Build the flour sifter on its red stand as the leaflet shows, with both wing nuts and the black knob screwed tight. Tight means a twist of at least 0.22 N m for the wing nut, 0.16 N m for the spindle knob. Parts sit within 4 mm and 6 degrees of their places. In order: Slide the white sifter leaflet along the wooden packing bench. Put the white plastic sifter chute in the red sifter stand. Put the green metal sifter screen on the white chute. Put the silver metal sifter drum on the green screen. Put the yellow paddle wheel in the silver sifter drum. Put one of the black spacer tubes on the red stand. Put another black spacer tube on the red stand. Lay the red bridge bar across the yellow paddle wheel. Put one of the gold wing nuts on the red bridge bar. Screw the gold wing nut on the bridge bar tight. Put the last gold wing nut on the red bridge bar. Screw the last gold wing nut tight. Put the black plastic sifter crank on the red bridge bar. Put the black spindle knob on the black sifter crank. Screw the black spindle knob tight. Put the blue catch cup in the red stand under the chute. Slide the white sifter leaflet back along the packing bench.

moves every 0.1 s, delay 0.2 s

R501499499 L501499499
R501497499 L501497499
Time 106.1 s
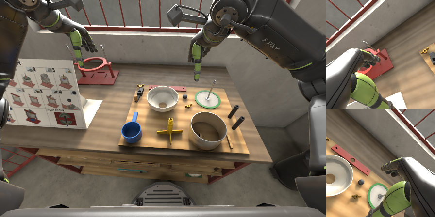C551 R527559345501600500500500600096t515488623i521606624m504606625r487607622l472604602e594542301 L428556358500600499500499400096t515512623i521394624m504394625r487393622l472396602e390555291 E500550

R501492499e500493500 L501492499e500493500
R500485499e500486500 L500484499e500485500
R500478499e500481500 L500478498e501480500
R500474498e499478501 L501474498e502478502
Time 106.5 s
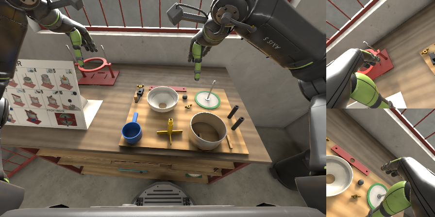C551 R527558345501600500500500600096t515488623i521606624m504606625r487607622l472604602e594541301 L428555359500600499500499400096t515512623i521394624m504394625r487393622l472396602e390555291 E500550

R501474498e499477500 L501473499e502477502
R501480499e500481500 L501479499e501481501
R501482499e500483500 L501482499e500483500
R501481499e500483500 L501481499e500483500
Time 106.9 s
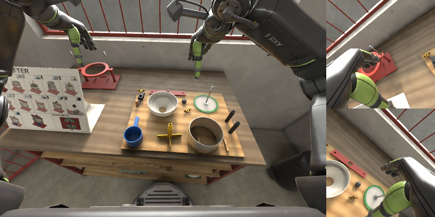C551 R527557345501600499500501600096t515488623i521606624m504606625r487607622l472604602e594541301 L428554358500600499500499400096t515512623i521394624m504394625r487393622l472396602e390554291 E500550

R501482499e500484500 L501481499e501483501
R501484499e500485500 L501483499e501485500
R501484499e500485501 L501484499e500485500
R501481499e500482501 L500481498e500482500
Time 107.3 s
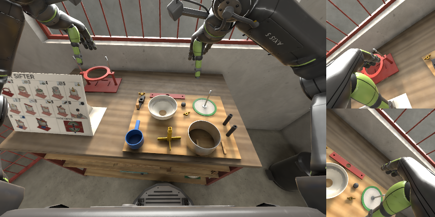C551 R527556345501600499500501600096t515488623i521606624m504606625r487607622l472604602e594540301 L428553358500600499500499400096t515512623i521394624m504394625r487393622l472396602e390554291 E500550

R500477498e500478500 L500477498e500478500
R500478498e500479500 L501478499e500479500
R501481498e500482500 L501480499e501481501
R501484499e500484500 L501483499e500484500
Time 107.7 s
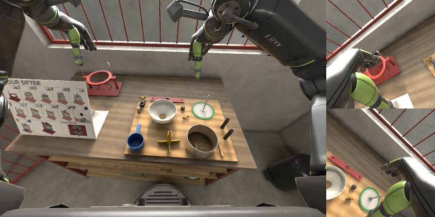C551 R527557345501600499500501600096t515488623i521606624m504606625r487607622l472604602e594541301 L428554358500600499500499400096t515512623i521394624m504394625r487393622l472396602e390554291 E500550

R501489499e501488500 L501489498e499488499
hold
hold
hold
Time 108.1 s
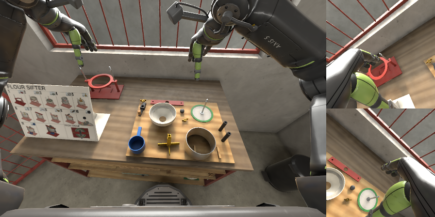C551 R527558345501600500500500600096t515488623i521606624m504606625r487607622l472604602e594542301 L428555358500600499500499400096t515512623i521394624m504394625r487393622l472396602e390555290 E500550

hold
hold
L497498489500499500500
L492498478500497500500e485497485
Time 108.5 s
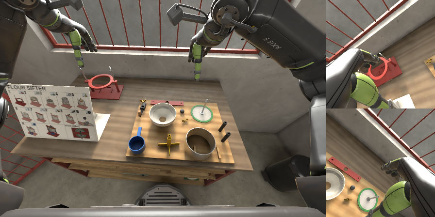C551 R527558345501600499500501600096t515488623i521606624m504606625r487607622l472604602e594542301 L428555358500600499500499400096t515512623i521394624m504394625r487393622l472396602e389555290 E500550

L487498464501496500500e475494473
L484498455501495500500e471491464
L482498450500494500500e472491461
L482498450500494500500
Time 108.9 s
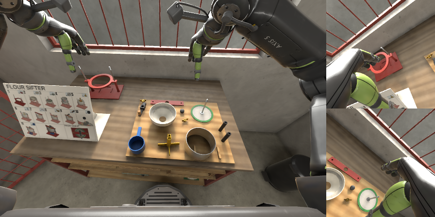C551 R527558344501600499500501600096t515488623i521606624m504606625r487607622l472604602e594541301 L423555345499600500506500400096t515512623i521394624m504394625r487393622l472396602e380553279 E500550

L482500452499495500500
L483498454499495499500
L487498461499495500500
L491498471500496500500
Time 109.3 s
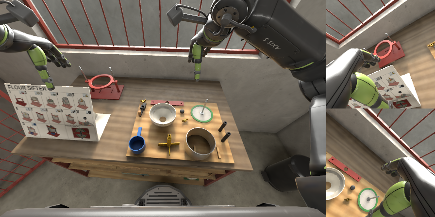C551 R527558345501600499500501600096t515488623i521606624m504606625r487607622l472604602e594542301 L415555325500600501514501401096t515512623i521394624m504394625r487393622l472396602e370552261 E500550

L496499485
L499499495
hold
hold
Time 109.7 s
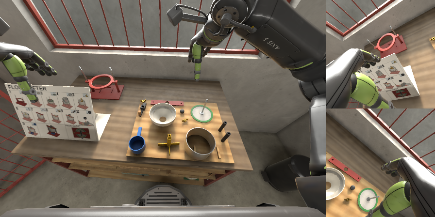C551 R527558345501600500500500600096t515488623i521606624m504606625r487607622l472604602e594542301 L412556317500600501518501402096t515512623i521394624m504394625r487393622l472396602e368551254 E500550

hold
L501498498
L501497497
L502496496
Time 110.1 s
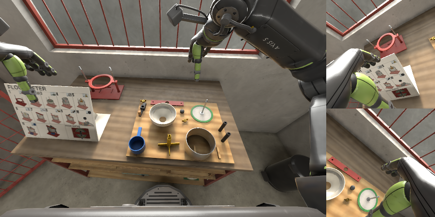C551 R527558345501600499500501600096t515488623i521606624m504606625r487607622l472604602e594542301 L412555317500600500518500402096t515512623i521394624m504394625r487393622l472396602e368551254 E500550

hold
hold
hold
B500501500
B501505502
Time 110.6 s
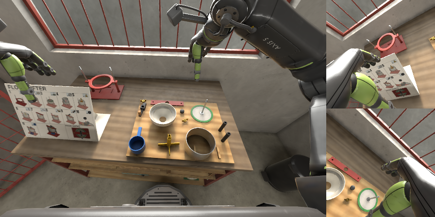C551 R527558345501600499500501600096t515488623i521606624m504606625r487607622l472604602e594542301 L412555317500600501518501402096t515512623i521394624m504394625r487393622l472396602e368551254 E500550

B502512504
B504519506
B505524508
B506530510
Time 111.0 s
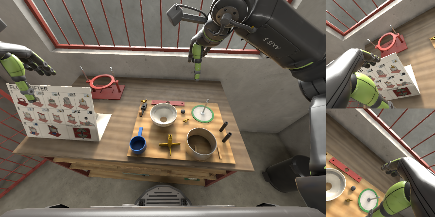C551 R527558345500600500500500600096t515488623i521606624m504606625r487607622l472604602e593542301 L412554317500600501518501402096t515512623i521394624m504394625r487393622l472396602e366551254 E500550

B507536512
B508541514
B508544515
B509549516
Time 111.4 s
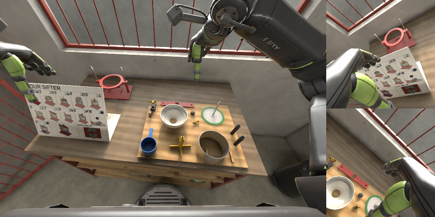C551 R527558345501600499500501600096t515488623i521606624m504606625r487607622l472604602e591542302 L412555317500600500518500402096t515512623i521394624m504394625r487393622l472396602e364551254 E500550

B510553518
B511557519
B511559520
B511561520
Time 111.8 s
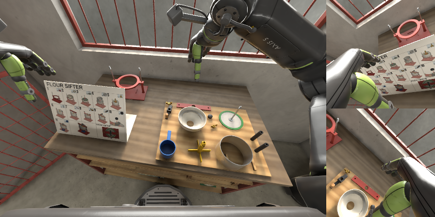C551 R527558345501600500500500600096t515488623i521606624m504606625r487607622l472604602e590542302 L412555317500600501518501402096t515512623i521394624m504394625r487393622l472396602e364551254 E500550

B511562521
B512564521
B512563521
B511563521
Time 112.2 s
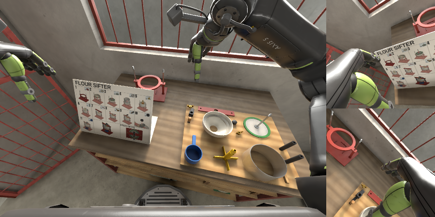C551 R527558345501600499500501600096t515488623i521606624m504606625r487607622l472604602e594542301 L412555317500600500518500402096t515512623i521394624m504394625r487393622l472396602e367551254 E500550

B511562521
B511561520
B511558519
B510555519
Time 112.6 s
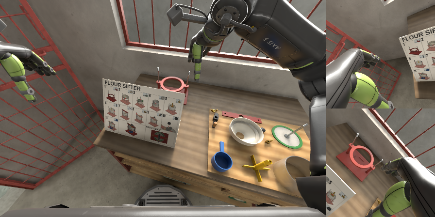C551 R527558345501600499500501600096t515488623i521606624m504606625r487607622l472604602e591542302 L412555316500600501518500402096t515512623i521394624m504394625r487393622l472396602e364551253 E500550

B510551518
B509547516
B508544514
B507539513
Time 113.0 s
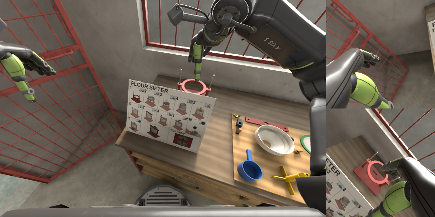C551 R528558345501600499500501600096t515488623i521606624m504606625r487607622l472604602e592542302 L413555316500600501518500402096t515512623i521394624m504394625r487393622l472396602e366551254 E500550

B507533511
B506527509
B504522507
B503516505
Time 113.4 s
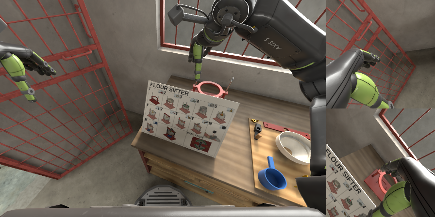C551 R528558345501600499500501600096t515488623i521606624m504606625r487607622l472604602e594542301 L413555316500600501518501402096t515512623i521394624m504394625r487393622l472396602e368551254 E500550

B502509503
hold
hold
hold
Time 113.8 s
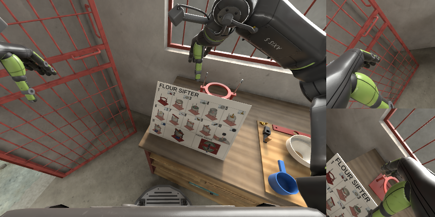C551 R528558345501600499500501600096t515488623i521606624m504606625r487607622l472604602e596542301 L413555316500600501518501402096t515512623i521394624m504394625r487393622l472396602e369551254 E500550

hold
hold
hold
hold
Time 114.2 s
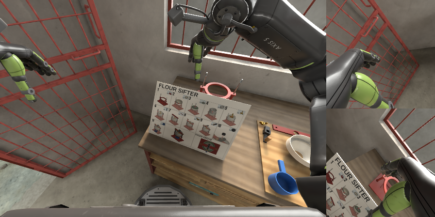C551 R527558345501600499500501600096t515488623i521606624m504606625r487607622l472604602e594542301 L412555317500600501518501402096t515512623i521394624m504394625r487393622l472396602e367551254 E500550

hold
hold
E497500
E481497
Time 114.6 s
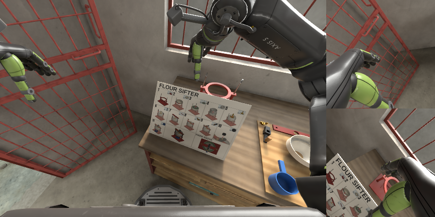C551 R527558345501600499500501600096t515488623i521606624m504606625r487607622l472604602e594542301 L412555317500600500518500402096t515512623i521394624m504394625r487393622l472396602e368551254 E500550

E453493
E418489
R501499499 L501499499 E388485
E368482
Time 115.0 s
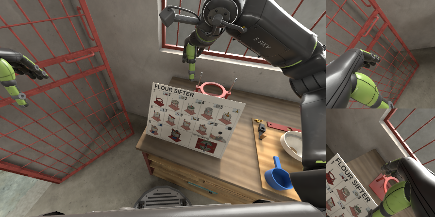C550 R519559346501600500493501600096t515488623i521606624m504606625r487607622l472604602e589542307 L406555310500600501525501403096t515512623i521394624m504394625r487393622l472396602e366551244 E496549

E361481
E368482
E389485
E422489
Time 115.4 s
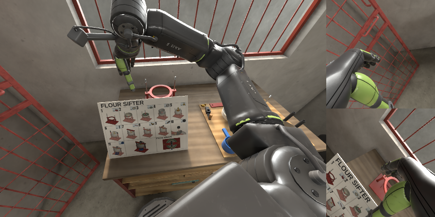C545 R450560337501600500438501579096t515488623i521606624m504606625r487607622l472604602e530544343 L377557244500600500575501433096t515512623i521394624m504394625r487393622l472396602e380553167 E462545

hold
hold
hold
hold
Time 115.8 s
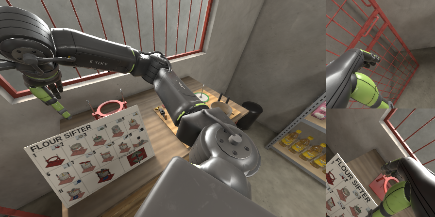C543 R417561315501600500416501554096t515488623i521606624m504606625r487607622l472604602e490545347 L378558203500600500592501461096t515512623i521394624m504394625r487393622l472396602e406554131 E443542

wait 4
Ri501500500r500494501l500499500
Ri502500500m501500500r500467498l502482507
Rm502500500r502439474l505451500
Ri502500500m502500500r502445453l507438474
